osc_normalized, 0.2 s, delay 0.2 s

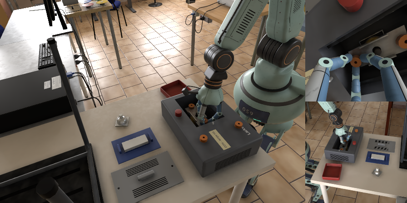R 342 -59 75, 20 3 -98, -96 -18 -21, 19, tips 0 -18 147, 15 9 146, -16 8 147. Base. Camera 825 254 664, -46 -60 -65, -74 67 -9

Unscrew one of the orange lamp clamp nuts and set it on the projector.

[0.005, -0.004, -0.002, -0.001, 0.002, 0.692, 0.95, 0.000, 0.000, 0.000, 0.000, 0.000, 0.000, 0.000, 0.000, 0.000, 0.000, 0.000, 0.000]
